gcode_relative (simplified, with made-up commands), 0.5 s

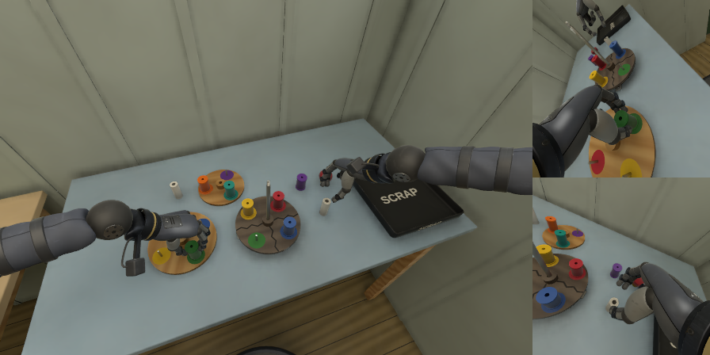R 545 -179 114, -9 29 -95, 96 28 0, 42, tips 15 18 125, 23 75 126, 7 76 126, -10 41 65, -21 39 60. L 402 188 56, 0 -1 -100, -48 88 -1, 26, tips 15 -24 125, 24 -64 125, 7 -66 125, -10 -43 56, -22 -42 51. Base. Head 0 48. Camera 129 0 628, 67 0 -74, 0 -100 0

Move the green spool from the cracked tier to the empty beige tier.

T1 G91 G1 X0.0 Y0.0 Z0.0 A0.0 B0.0 C0.0 S42.0
T2 G91 G1 X0.1 Y-0.1 Z-4.4 A0.0 B0.0 C0.0 S10.8
T2 M100 (thumb) 0.5 2.1 0.3
T2 M100 (index) 0.3 -1.5 0.1
T2 M100 (middle) -0.7 -0.9 0.6
